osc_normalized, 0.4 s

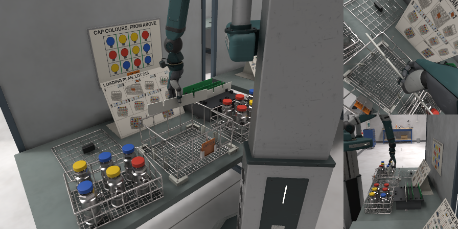R 139 374 992, -45 -47 -76, 57 50 -65, 0, tips 20 60 115, 23 69 97, 5 71 103. Base. Camera -835 268 1443, 87 14 -46, 13 -99 -6

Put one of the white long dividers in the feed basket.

[-0.058, 0.028, -0.029, -0.003, 0.001, 0.147, 1.00, 0.000, 0.000, 0.000, 0.000, 0.000, 0.000, 0.000, 0.000, 0.000, 0.000, 0.000, 0.000]
